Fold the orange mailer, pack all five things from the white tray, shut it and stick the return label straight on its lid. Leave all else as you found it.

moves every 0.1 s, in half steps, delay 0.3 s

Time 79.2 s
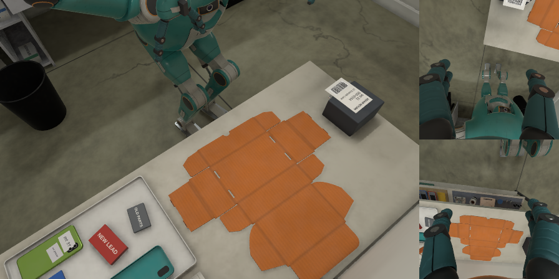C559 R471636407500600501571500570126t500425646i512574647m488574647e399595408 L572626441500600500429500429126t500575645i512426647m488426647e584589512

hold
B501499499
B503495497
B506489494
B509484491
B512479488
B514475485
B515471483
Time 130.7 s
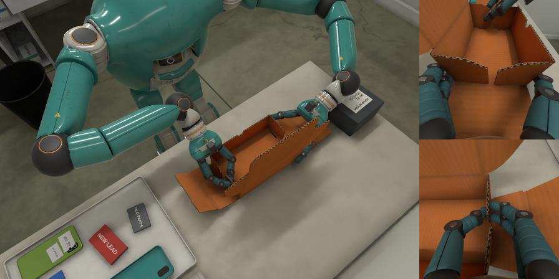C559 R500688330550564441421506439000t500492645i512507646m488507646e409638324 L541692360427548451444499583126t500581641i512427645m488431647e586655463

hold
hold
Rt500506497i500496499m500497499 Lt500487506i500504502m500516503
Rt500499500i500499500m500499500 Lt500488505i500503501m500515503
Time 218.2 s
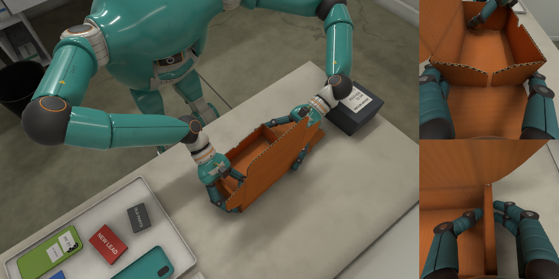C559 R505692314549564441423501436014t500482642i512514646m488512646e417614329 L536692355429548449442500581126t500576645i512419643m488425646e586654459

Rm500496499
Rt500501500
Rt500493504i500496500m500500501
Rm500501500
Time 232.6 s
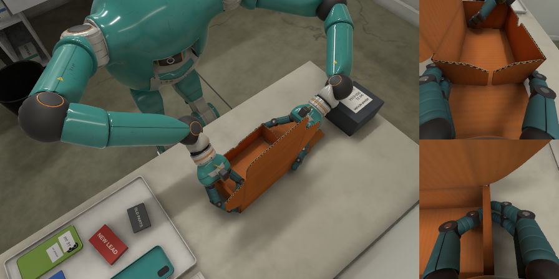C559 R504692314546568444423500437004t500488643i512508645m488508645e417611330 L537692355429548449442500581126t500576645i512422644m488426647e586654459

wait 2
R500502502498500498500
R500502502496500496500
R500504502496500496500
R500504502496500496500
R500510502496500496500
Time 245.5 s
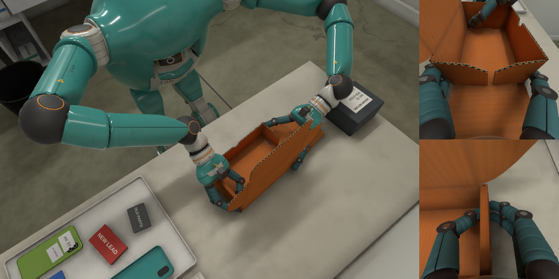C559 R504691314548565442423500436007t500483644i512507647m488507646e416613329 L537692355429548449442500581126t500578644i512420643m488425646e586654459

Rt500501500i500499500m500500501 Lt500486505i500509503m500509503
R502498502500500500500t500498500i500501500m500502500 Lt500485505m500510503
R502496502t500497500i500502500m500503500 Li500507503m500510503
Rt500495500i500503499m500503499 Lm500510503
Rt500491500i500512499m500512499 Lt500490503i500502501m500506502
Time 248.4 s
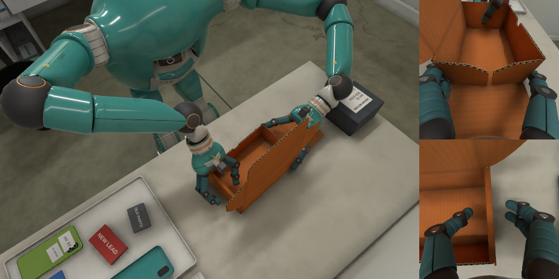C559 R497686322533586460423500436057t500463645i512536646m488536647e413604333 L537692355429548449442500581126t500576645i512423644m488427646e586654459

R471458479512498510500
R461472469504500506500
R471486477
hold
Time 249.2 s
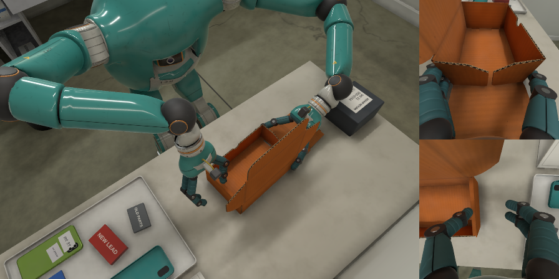C559 R490672318522594474424500435057t500463645i512536646m488536647e404600335 L537692355429548449442500581126t500576645i512423644m488427646e586654459

R498530508500504500500
R498530506
R498524502e506500500 Li500504502m500514505
R498520500
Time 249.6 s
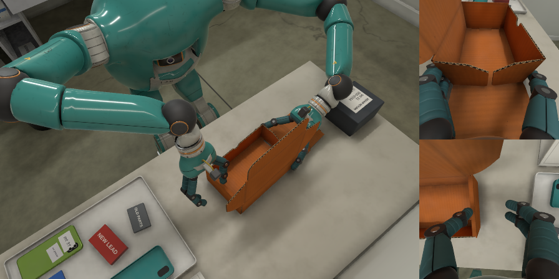C559 R489674318522594474424500435057t500463645i512536646m488536647e404600334 L537692355429548449442500581126t500576645i512423644m488427646e586654459

R498522500
R496526498
R496528498t500499501
Rt500499502
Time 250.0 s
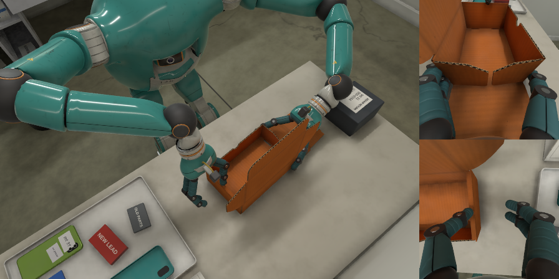C559 R490678319523594474423501436056t500463645i512536646m488536647e405601334 L537692355429548449442500581126t500576645i512423644m488426647e586654459

hold
hold
Rt500505500
R498500498t500506500
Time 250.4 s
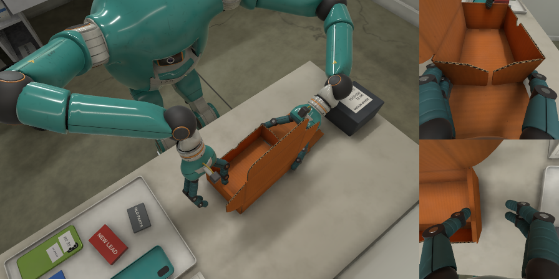C559 R490681319523594474423501436061t500458646i512536646m488536647e406602333 L536692355429548449442500581126t500576645i512423644m488426647e586654459

R510494508t500507500
R520486515t500508500
R518470514t500506499
R504460504t500500499
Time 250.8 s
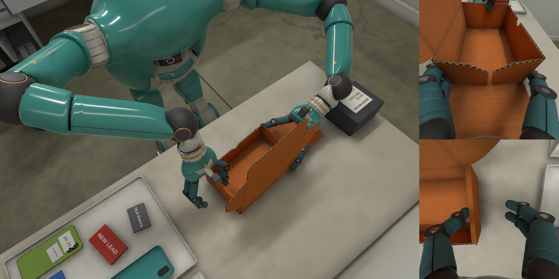C559 R490681320522594474423500436058t500461646i512536646m488536647e407602334 L536692355429548449442500581126t500576645i512423644m488426647e586654458

R488464490t500498499
R480472483t500497500
R486484486
hold
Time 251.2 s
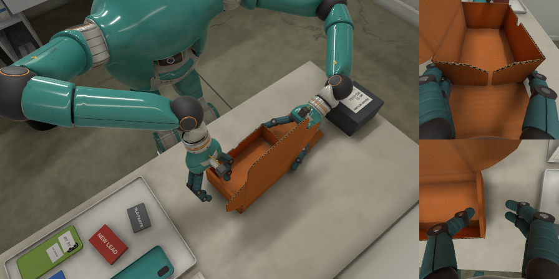C559 R492674321522594474423500436054t500465645i512536646m488536647e408600335 L537692355429548449442500581126t500576645i512423644m488426647e586654459

hold
hold
R498518498
R496532498
R496532498 Li500504501m500516504
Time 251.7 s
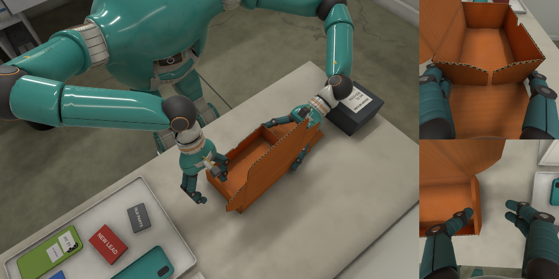C559 R490672319522594474423500436056t500463646i512536646m488536647e405599335 L537692355429548449442500581126t500576645i512423644m488426647e586654459

R498524500
R498520500
R498524500
R498528500
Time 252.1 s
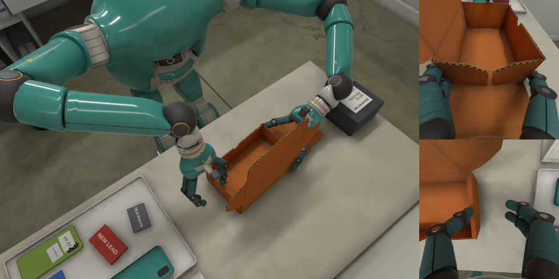C559 R489677318522594474423500436056t500463646i512536646m488536647e405601334 L537692355429548449442500581126t500576645i512423644m488427647e586654459

R496530498t500497501
hold
Rt500495502
hold
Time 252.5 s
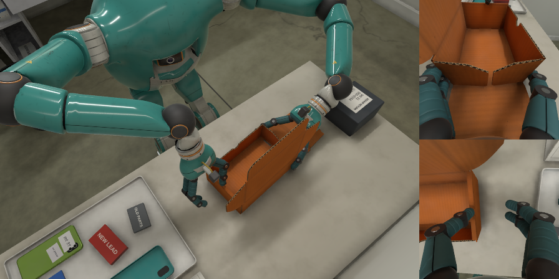C559 R490678319524593474423502436054t500466644i512536646m488536647e404602333 L536692355429548449442500581126t500576645i512424644m488427646e586654458

Rt500495503
Rt500494503
hold
Rt500494502
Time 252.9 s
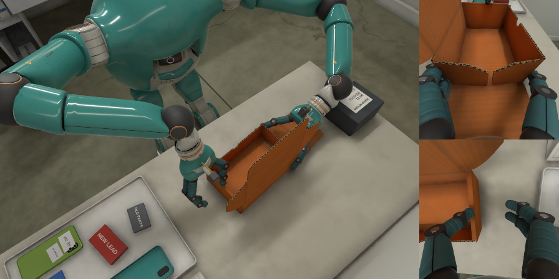C559 R490678319525593474423503436054t500465644i512536646m488536647e404603333 L536692355429548449442500581126t500576645i512424644m488427646e586654458

Rt500494502
R500506502
R508472508t500494502
R508462508496502508500 L486500486
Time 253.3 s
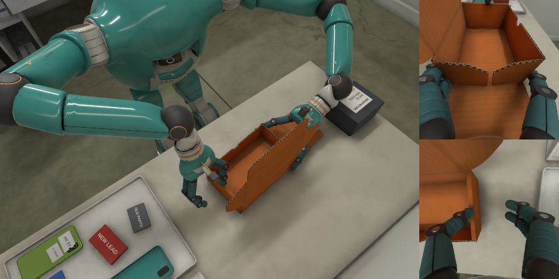C559 R490678319525593474423503436055t500464645i512536646m488536647e404603333 L536692355429548449442500581126t500576645i512424644m488427646e586654458

R498474500492504510500t500500499 L463498469
R490494492490506512500t500503499 L447500455e491500450
R488500490490506512500t500504499 L443500451t500488504i500502501m500515505
R490522494492504510500e514514492 L459500465
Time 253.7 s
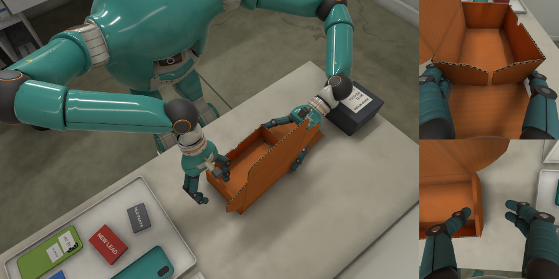C559 R491673320522594474423500436060t500459647i512536646m488536647e406600334 L536692354429548449442500581126t500576645i512424644m488427646e586654458

R496556498 L482500486
R498578500
R500578500
R500564502
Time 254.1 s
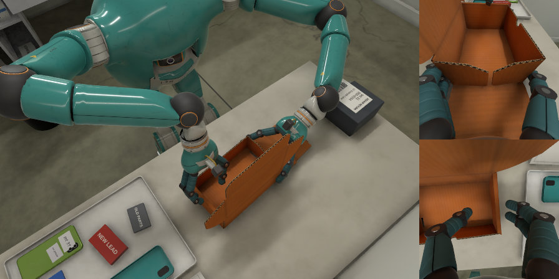C559 R488674318513593467421489439057t500462646i512536646m488536647e409600334 L525692345429548449442500582126t500576645i512423644m488427646e583655447

R500548500
R500530500
hold
Rt500499500
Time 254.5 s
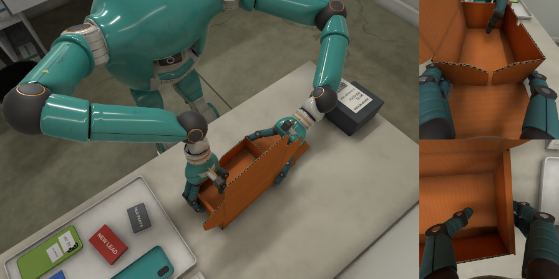C559 R488690318512593466421489440057t500462646i512536646m488536647e412607331 L524692345429548449442500581126t500576645i512423644m488427647e583654447

hold
Rt500498500i500499500m500499500
hold
Lt500492503i500501501m500511504
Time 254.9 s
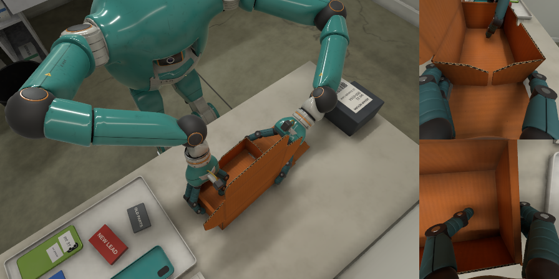C559 R488693318514593467421490439056t500464645i512537646m488537647e412609330 L524692345429548449442500581126t500576645i512423644m488427647e583655447

Rm500498500 Lt500498501m500503501
Rt500497501 L502498500t500501500i500499500m500499500
Ri500498500 L506496502t500502499i500498500m500498499
L510488510502498498500t500503498i500497499m500497498
L523464527508492492500t500504498i500496498m500496497
Rt500497501 L529446539510488486500t500511493i500490493m500488492
L521462527508492490500t500512492i500489492m500486491
L506490508
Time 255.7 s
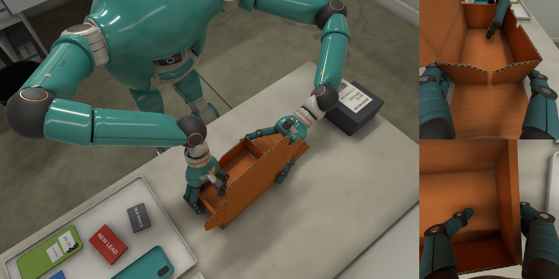C559 R488693318514593467421490439056t500463645i512536647m488536647e412609330 L525691346429549449441500581126t500578644i512420644m488424646e584653448

Rt500497501 Li500496497
hold
Rt500497502 L502498500502498502500t500493505i500506504m500505504
R498510500 L508494506508488502500t500488508i500513508m500512508
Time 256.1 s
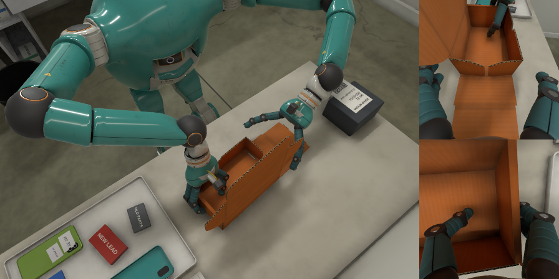C559 R488693318514593467421490439056t500463645i512536647m488536647e412609330 L529684351436556448437500578126t500590636i512410636m488411637e586644454

L514490514516480504500t500488508i500513508m500512508
Rt500496501m500498499 L514488516520478505500t500488506i500511507m500513507
L516488514520476505500t500490504i500510505m500512504
L516488514520476503500t500492502i500510503m500512502
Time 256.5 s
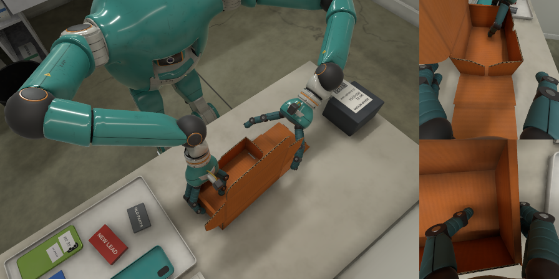C559 R488692318514593467421490439056t500464646i512536647m488536647e412609330 L531682352438557446432496574126t500584640i512416640m488416641e586640456

L516488516520476503500i500510501m500511501
Rt500496500m500498500 L516488516520476505500t500497500i500513500m500513500
L514488516520478505500t500496500i500512500m500513500
L516488514522478505500t500489500i500512500m500512500
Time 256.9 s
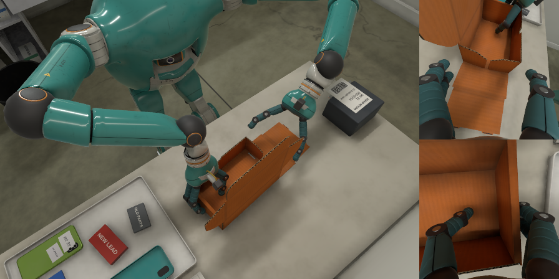C559 R488692318514593467421490439056t500463646i512536647m488536646e412609330 L534680355445563445422485561126t500573645i512427646m488430646e587635459

L514488514522476505500t500489500i500512500m500513500
L516488514520476503500t500490500i500512500m500513500
Rt500496501 L516488516520476503500t500492500i500512500m500512500e496474508
L514486514520478505500t500492500i500512500m500512500e496476506
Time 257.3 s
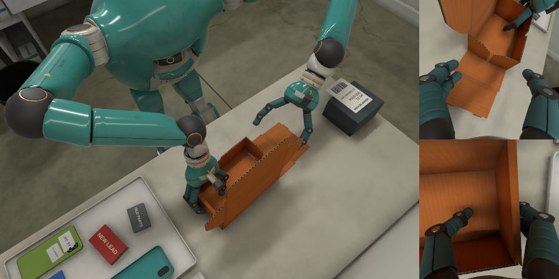C559 R488693318514593467421490439056t500463645i512536647m488536646e412609330 L537678359452569446414474543106t500567646i512442646m488445646e586630461

Ri500499500 L514488514520478505500t500491500i500512500m500512500e496480504
L516492514520476505500t500490500i500512500m500512500
L516492512520476503500t500490500i500512500m500512500
L514494512520478503500t500490500i500512500m500512500
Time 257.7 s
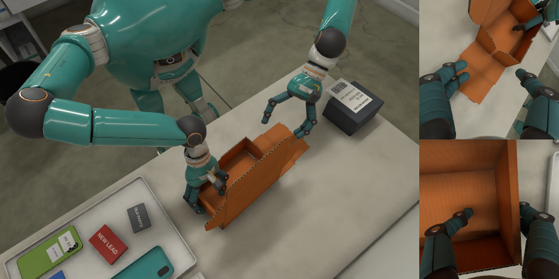C559 R488693318514593467421490440056t500463645i512536647m488536646e412609330 L541675362459576449409466522080t500555646i512456646m488459646e586625463

Rt500495501m500499501 L514496510520478505500t500490500i500512500m500511500
L514498510520476505500t500488500i500511500m500505500
L514502510520476503500t500488500i500505500m500504500
L512506508520478503500t500488500i500504500
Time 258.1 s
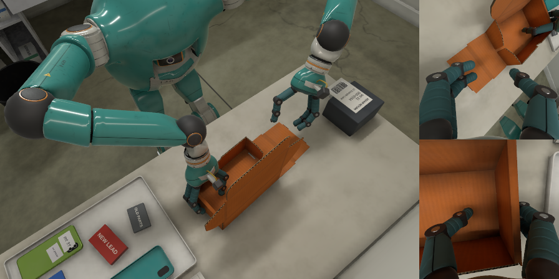C559 R488692318514593467421490440056t500463645i512536647m488536646e412609330 L544673365465582454408461500055t500543646i512470647m488473646e585622464

L512510506522478505500t500488500
Rm500499499 L512514504520476505500t500496499i500505499m500504499
L512516504520476505500t500490496i500510497m500510497
L512520502520476503500t500496499i500502500m500502500
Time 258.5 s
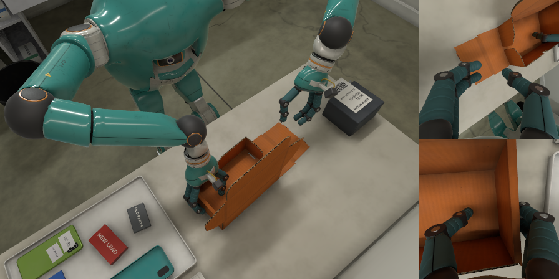C559 R488692318514593467421490440056t500463646i512536647m488536647e412609330 L547674368470588463412459475031t500528646i512479647m488480646e584620461

L510522502520476503500t500490497i500505498m500505498
Ri500500501 L510524502520476505500t500501502i500494502m500495502
L510522502518480506500
Ri500499500 L506514502512488502500
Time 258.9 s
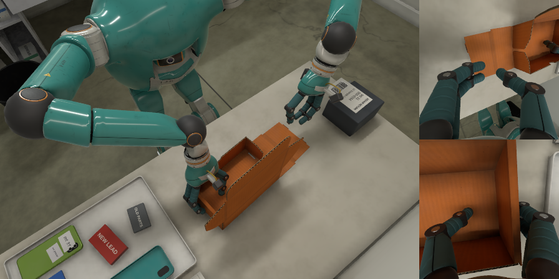C559 R488692318514593467421490440056t500463645i512536647m488536647e412609330 L550677369472591470419461456016t500519643i512486645m488486645e584620459

Ri500500499
hold
Lm500499500
L500508498
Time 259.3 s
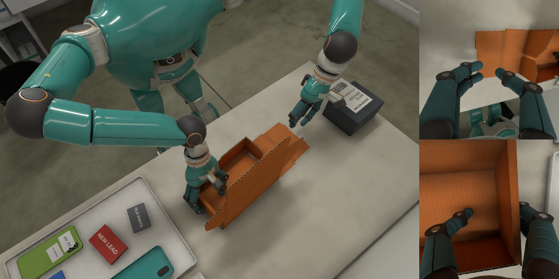C559 R488692318514593467421490440056t500463645i512536647m488536647e412609330 L551681369473594478427465441021t500520645i512481647m488482647e584621455

L500542500500498500500e502508500
L500570500500496500500e504516500
L500562500e504518498
L496542496e502516492
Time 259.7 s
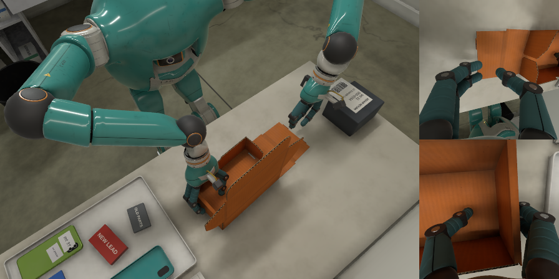C559 R488692318514593467421490440056t500463646i512536646m488536647e412609330 L551682369474594478427466440022t500520645i512480647m488481647e584621455

L482520484e497508480
L473508477e493500470
L482502482
Rt500494500 L488506488i500503500
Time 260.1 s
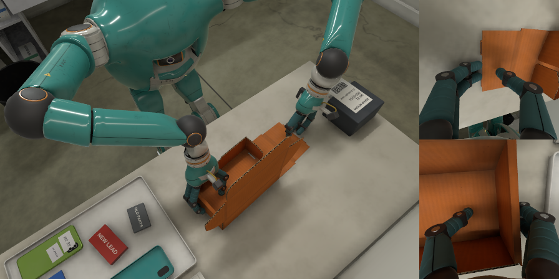C559 R488692318514593467421490440056t500463646i512536646m488536647e412609330 L550694368474594478428466439023t500520645i512480647m488480647e584625452

Li500506499m500506499
Ri500498500 Li500507499m500507499
Rt500493501m500497500 L492506492498500504500i500508499m500508499
L492494492i500509498m500509498
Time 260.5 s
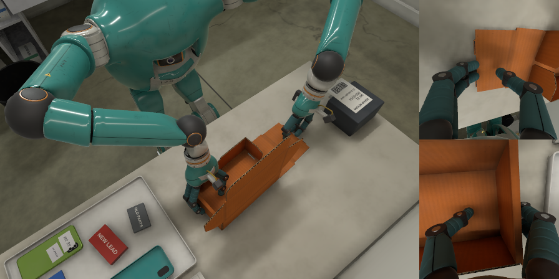C559 R488693318514593466421490440056t500464645i512537646m488537647e412609330 L548693367475594478428467439028t500520645i512475647m488475647e583624450

L492482492i500510498m500510498
Rt500492501 L490470490i500511498m500511498
Ri500497501 L486462488i500512497m500512497
Rm500496500 L482458482i500513497m500513497
Rt500492502i500496500m500495500 L475460479i500513497m500513497
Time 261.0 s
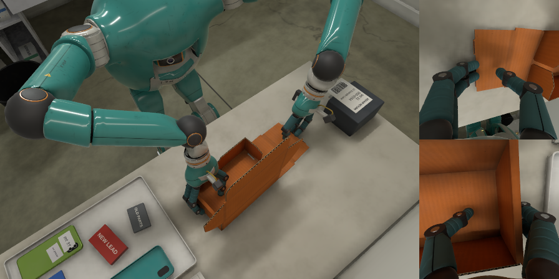C559 R488693318513593466421489440056t500464645i512537646m488537647e412609330 L548692367475594478428467438028t500520645i512475648m488475648e583623450

Rt500497501i500497499m500497499 L469462475i500513497m500513497
Rt500504500i500495499m500495499 L473472477m500512497
Rt500509499i500492499m500492499 L502496502496500504500i500509497
Rt500512498i500489498m500489498 L533516529494500506500i500504498m500504499
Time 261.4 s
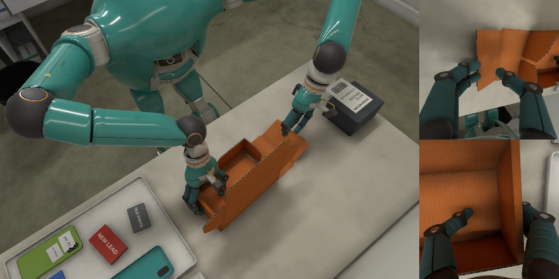C559 R488692318513593466421489440059t500463645i512538647m488539647e412609330 L546684365475594478429467438024t500520645i512479647m488479647e582621449

Rm500489499 L549530541492500508500i500496501m500495501
Ri500490499m500490499 L543532537492500508500i500492502m500492502
Rt500503500 L525520521i500491503m500492502
Rt500500501i500496500m500496500
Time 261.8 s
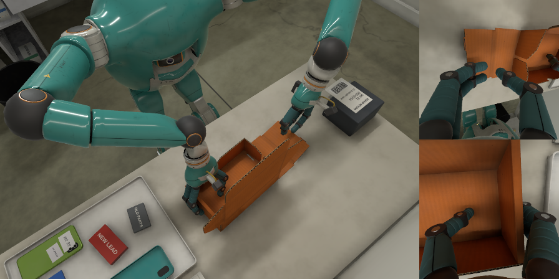C559 R488693318513593467421490440053t500467645i512537647m488538646e412609330 L546681365473593476429464439013t500520645i512490644m488490644e583621451

Rt500498501i500498500m500498500 Lm500497501
Rt500497501m500499500
Rt500496501i500499500 L502508498498500502500m500499500
Ri500500501m500500501 L500530496492502510500e504512510
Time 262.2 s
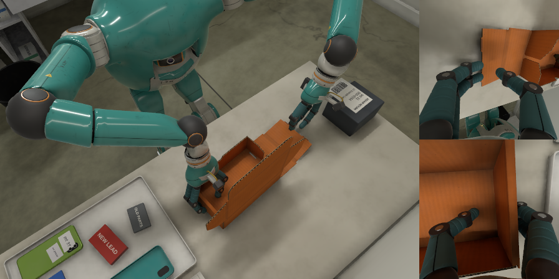C559 R488693318513593466421489440041t500474643i512531646m488531646e412609330 L552686370470591473431459441021t500520645i512482647m488482646e585623459

Rt500495502 L496544492486502518500e506522514
L484526482488500514500e502514498
Rt500496502i500498500m500498500 L473494475494500506500
L467462473498500500500
